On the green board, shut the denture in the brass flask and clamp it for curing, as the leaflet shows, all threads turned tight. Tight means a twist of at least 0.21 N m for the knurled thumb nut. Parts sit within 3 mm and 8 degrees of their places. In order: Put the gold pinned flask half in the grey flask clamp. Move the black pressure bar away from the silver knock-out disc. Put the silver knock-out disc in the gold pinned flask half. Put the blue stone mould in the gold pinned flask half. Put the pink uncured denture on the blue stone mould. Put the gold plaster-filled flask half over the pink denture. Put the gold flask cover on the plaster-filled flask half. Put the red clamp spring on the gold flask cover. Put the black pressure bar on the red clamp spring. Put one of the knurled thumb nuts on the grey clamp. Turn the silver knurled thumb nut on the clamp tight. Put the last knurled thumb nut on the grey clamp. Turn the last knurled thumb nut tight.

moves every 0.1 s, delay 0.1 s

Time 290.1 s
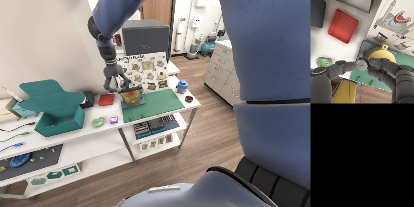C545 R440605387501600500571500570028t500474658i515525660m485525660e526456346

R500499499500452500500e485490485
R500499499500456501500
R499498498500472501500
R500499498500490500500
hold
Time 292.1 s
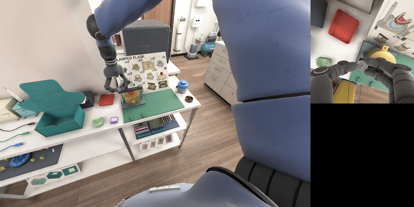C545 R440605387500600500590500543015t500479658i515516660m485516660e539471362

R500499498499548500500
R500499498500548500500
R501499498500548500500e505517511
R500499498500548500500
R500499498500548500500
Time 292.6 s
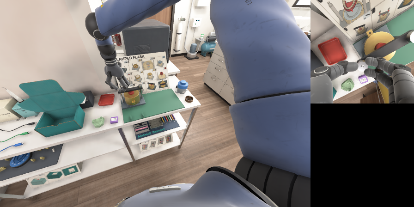C545 R440605387500600500593500464015t500479658i515516660m485516661e542478367

R500499498500548500500e504517510
R500499498499545500500e501508505
R500499498500543500500
R500499498500544500500e502512507
R500499498500546500500
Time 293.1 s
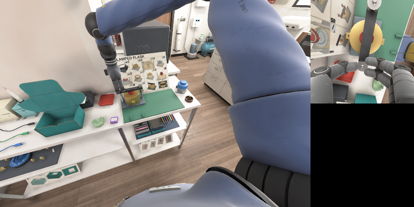C545 R440605387500600500534500406015t500479658i515516660m485516661e544484370

R499499498500548500500
R499499498500548500500e503516508
R499499498500548500500
R499499498500547500500
R499499498500548500500e502514507
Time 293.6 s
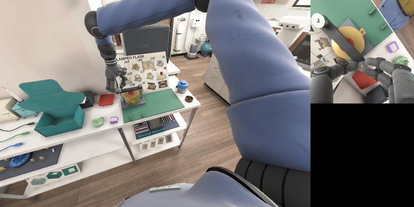C545 R440605387500600500448500415015t500479658i515516660m485516661e545492374

R499499499500548500500
R499499499501548500500
R499499499501547500500e501513506
R499499499500543500500e498497499
R499499499500536500500e495479490
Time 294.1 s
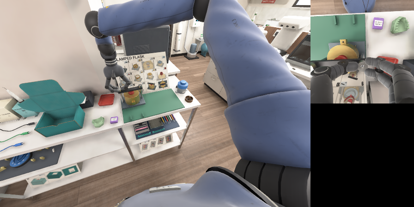C545 R440605386500600499400500493015t500479658i515516660m485516661e546498377

R499499499501530500500e494472486
R499498500501526500500m500488493e495479489
R499499501500523500500
R500499501500520500500
R500499501500514500500i500494496m500485492
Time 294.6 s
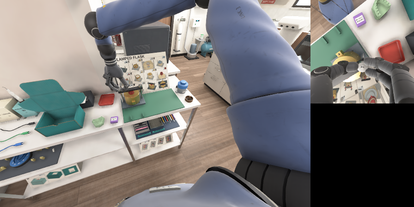C545 R440605387500600500408500539014t500479658i515512659m485519661e545490374

hold
hold
R501499501500499501500t500511494i500496497m500486493e502499500
R501499501500498501500t500505498i500498499m500493497
R501499501500498500500t500499500i500501500m500500501
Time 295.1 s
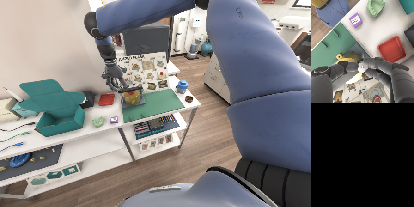C545 R440605386500600500409500542014t500479658i515512659m485519661e545490374

R501499501500497500500t500498500i500502500m500501500
R501499501500493500500t500497500i500503500m500502500
R501499501500490500500t500496500i500504500m500504499
R500499500500487500500t500494501i500511500m500506499
R500499500500486500500t500496500i500513500m500504499
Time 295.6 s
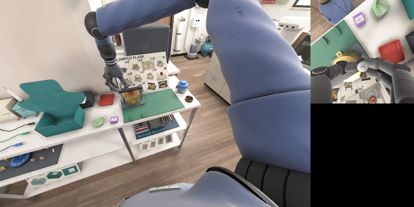C545 R440605387500600500405500531021t500475659i515515659m485522661e545489373

R500499499500490500500t500499500i500512500m500502499
R499499498t500501499i500504500m500499499
Rt500502500i500500501m500499500
Ri500498500
hold
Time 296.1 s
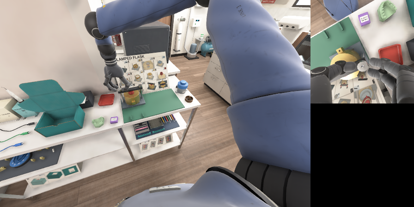C545 R440605387500600500402500520028t500474659i515525660m485525660e544488372

Ri500499500
R500499499t500504500i500495500m500495500
hold
Rt500504500i500495500m500495500
R499499499t500499500i500495500m500495500
Ri500495500m500495500
Ri500495500m500500499
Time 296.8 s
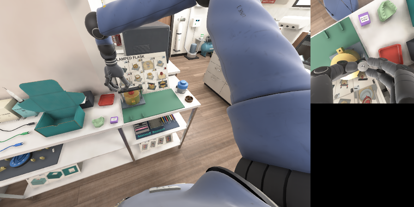C545 R440605387500600500402500520020t500477659i515520660m485520661e544488373

Rt500500499i500500501m500499499
Rt500506498i500498499m500496498
Rt500509496i500495497m500492497
Rm500493497
Rt500508496i500494496m500492496
hold
R500499499t500508496i500493496m500491496
hold
Rt500509496i500492496m500490496
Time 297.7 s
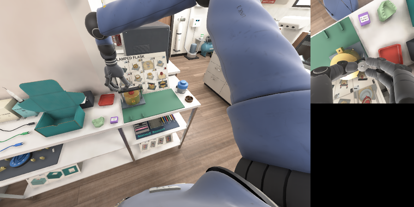C545 R440605387500600500402500520017t500478658i515517660m485518660e545488373

Rt500510496i500491496m500489496
Rt500511495i500490495m500488495
Rt500512495
Rt500512494i500489494m500487494
hold
R499500499500508500500
R499500499500522500500e500507503
R500500500500529500500
R500499500500528500500e498498499
R501499501500524500500e496491496
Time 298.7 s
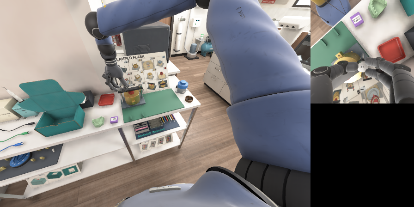C545 R440605387500600500412500548015t500479658i515514659m485518660e545489373

R501499501500521500500t500511495i500494496
R501498501500516500500
hold
hold
R502498501501502500500
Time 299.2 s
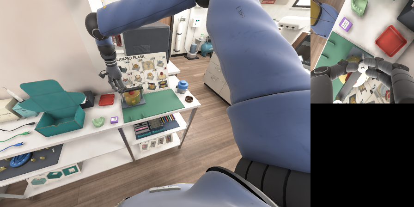C545 R440606387500600499427500569013t500479657i515512659m485519660e545489373

hold
Rm500485493
Rt500505498i500498498m500492497
R501499501500500500500t500499500i500500499m500499500
R501499501500499500500t500498500i500502500m500501500
R501499501500498500500t500497500i500503500m500502500
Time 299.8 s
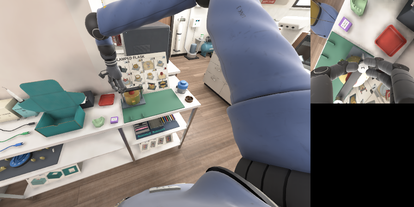C545 R440606387500600500427500568015t500478658i515512659m485520661e545489373

R501499501500495500500t500496500i500505500m500503500
R501498501500492500500t500494501i500511500m500505499
R501498501500486500500t500497501i500514501e497494496
R501498501500477500500i500515501
R499498499500472500500t500501500i500506501m500500499
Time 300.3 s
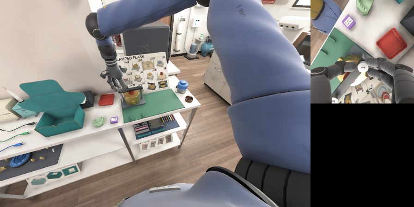C545 R440606387500600500418500558027t500473658i515520659m485525660e544487372

R499498498501470500500t500501500i500500501m500499500
R499499498501477500500
R499499499500489500500i500498500
hold
hold
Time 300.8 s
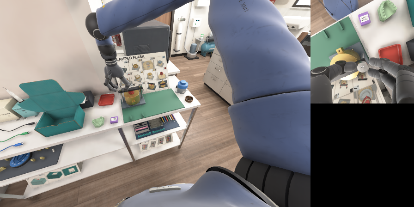C545 R440605387500600500402500519029t500474658i515525660m485525660e543484370

hold
hold
hold
R499498498
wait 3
Rt500504500i500495500m500495500
R500499499
R500499500t500504500i500495500m500495500
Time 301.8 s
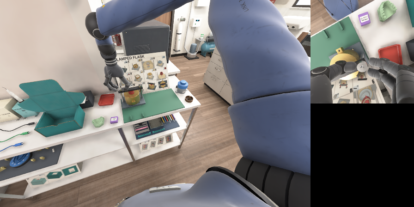C545 R440605387500600500402500519025t500475658i515523660m485523660e543484370

Rt500498500i500495500m500495500
R499499500i500495500m500495500
Ri500495500m500499500e497499499
Rt500501500i500500499
R500499498t500506498i500497498m500497498
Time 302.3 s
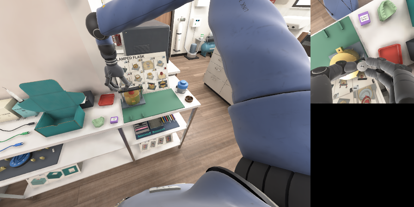C545 R440605388500600500402500519021t500474659i515517660m485518660e543483370

Rt500511495i500494496m500493496
Rt500513494i500490495m500490495
Rt500510495i500491496m500491496
R499498499500503500500t500508497i500492497m500492497
R499498499500515500500
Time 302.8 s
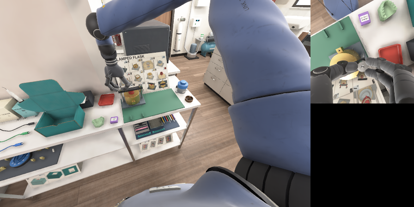C545 R440605387500600500402500519017t500478658i515517659m485518660e543483370

R499499499500527500500
R500499500500530499500t500509496m500490496e501510506
R501499500500526499500t500510495i500493496m500489495
R501499500501522500500t500511495m500487494
R501498501501519500500t500510495
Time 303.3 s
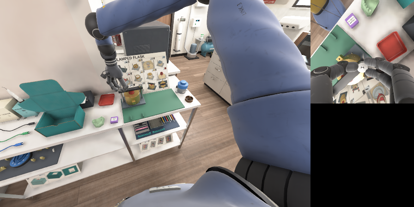C545 R440606387500600499419501559014t500479657i515512659m485519660e545488372

R501498501500512500500
Rm500486493
R501498501500502500500
hold
Rt500507497i500497498m500489495
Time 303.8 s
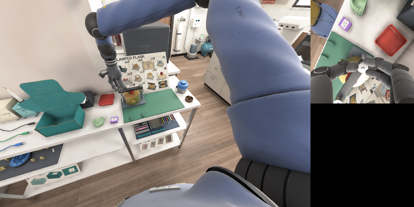C545 R440606387500600499428500569013t500479657i515512659m485519660e545489373

Rt500502499i500499499m500496499
R501497501t500499500i500501500m500501500
Rt500498500i500502500m500502500
R501497501t500497500i500504500m500502500
R501496501t500496500i500505500m500503500
R501494501t500495500i500512499m500504499
R501492501t500498501i500514500m500504499
R500492499i500511500m500501499
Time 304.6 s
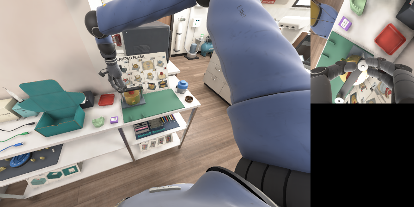C545 R440604388500600500429500570028t500473658i515522659m485525660e545488372

R499494498i500504501
Ri500499501e498498499
hold
hold
R499492499t500495500i500504500m500504500
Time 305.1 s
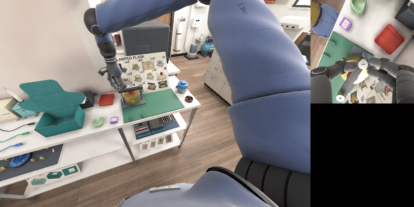C545 R440603387500600500429500570029t500474659i515525660m485525660e545487372

R499483498t500489501i500511501m500510501
R501470494
R503463487i500507501m500507501e505472483
R507465476t500498501m500503501e508464477
R510473467e512473482
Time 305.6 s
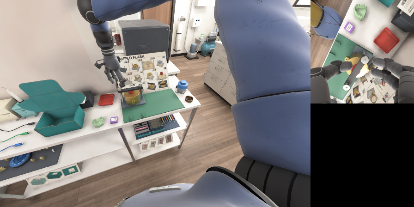C545 R441589384500600500429500570049t500463659i515535661m485535661e547479367

R509484471500500500500e512488492
R506492480e508496498
R503498490
R500499496
hold
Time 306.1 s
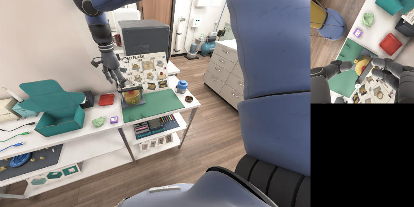C545 R445584373500600500429500570049t500463660i515535661m485535662e552470362

hold
hold
hold
hold
R499499498
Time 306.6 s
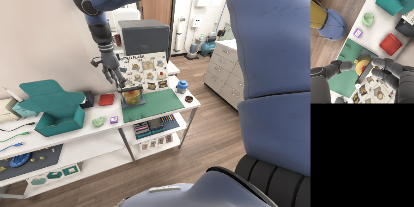C545 R445584373500600500429500570049t500463660i515535661m485535662e552471362

hold
hold
hold
hold
hold
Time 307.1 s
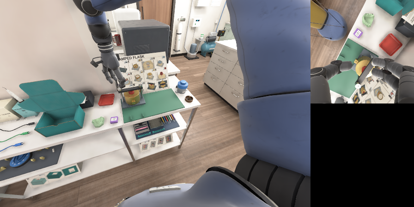C545 R445584373500600500429500570049t500463660i515535661m485535662e552471362

done
